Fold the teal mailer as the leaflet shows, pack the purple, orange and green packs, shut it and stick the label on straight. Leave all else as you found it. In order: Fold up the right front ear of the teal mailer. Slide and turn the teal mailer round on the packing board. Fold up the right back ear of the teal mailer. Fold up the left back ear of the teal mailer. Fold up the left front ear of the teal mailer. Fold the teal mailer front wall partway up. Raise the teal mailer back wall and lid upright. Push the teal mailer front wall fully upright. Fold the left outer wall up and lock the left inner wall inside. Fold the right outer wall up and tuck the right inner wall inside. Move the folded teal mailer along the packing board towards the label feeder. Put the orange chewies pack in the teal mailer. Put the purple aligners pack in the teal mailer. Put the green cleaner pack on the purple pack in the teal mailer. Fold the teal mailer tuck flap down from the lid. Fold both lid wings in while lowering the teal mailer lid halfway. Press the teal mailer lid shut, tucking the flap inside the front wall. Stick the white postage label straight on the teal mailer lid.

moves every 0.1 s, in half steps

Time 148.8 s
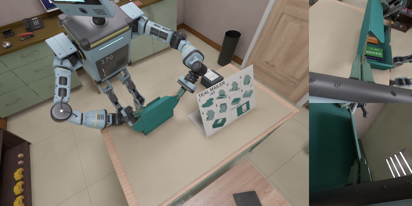C552 R469682373588452495462424553003e361661364 L517687396438564454441501581002e528652496

R499508490464494480500
R499508490466494482500
R496506493479496489500
hold
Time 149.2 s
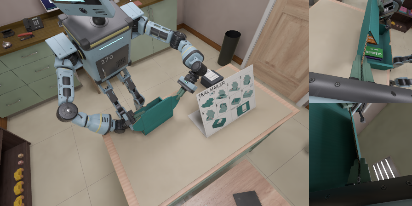C552 R470684372583444506453438564003e368663365 L517687396438564454441501581002e528652496

hold
R495496497510500506500
R495492495524504512500
R495488495531506515500
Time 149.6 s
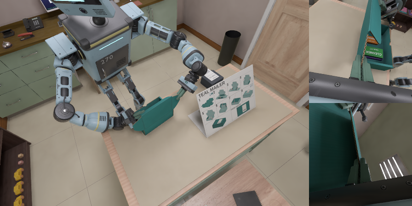C552 R470683373587451499460428556002e364661365 L517687396438564454441501581002e528652496

R494486491533506514500
R496486491533508514500e473484493
R496486491533510514500e476484494
R496486491533512514500e476486496
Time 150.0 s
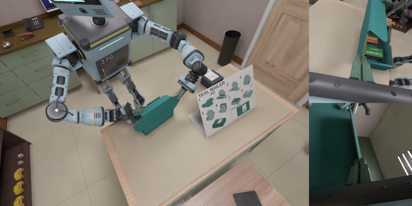C552 R469681373593466486473411537003e358657363 L517687396438564454441500580002e528652496

R496486491533514514500
R496486491533514514500
R496486493533514516510
R498486492531514517505
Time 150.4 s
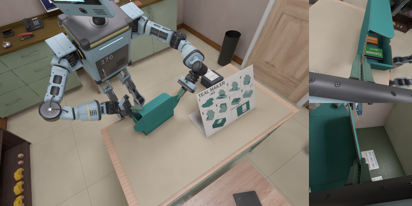C552 R468678373595485472489402516010e353654362 L518687396439564454440500580002e528651496

R498488492530512519505e496472493
R501490496530510521500e501466489
R501488498530510521515e504464491
R497490497530508521500e502462491
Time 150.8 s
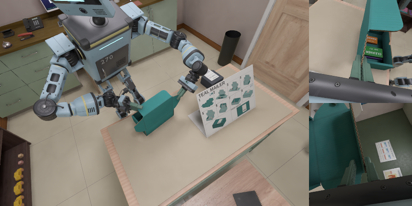C552 R468675373593507464505400494024e352647360 L518687397439564454440500580002e528651496

R494488493530508521513e500456492
R489492488531508523500
R481488482529508523503
R468490471529508525500
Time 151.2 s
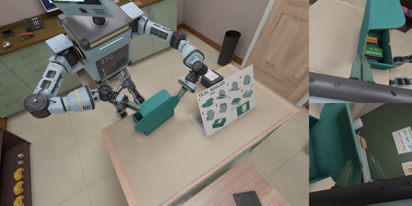C552 R465673370587531463521407471039e351637358 L518687397439564454440500580002e528651496

R457490462529506525500
R457492464529504525500
R465494468529502525504e471438508
R474494470531500523500
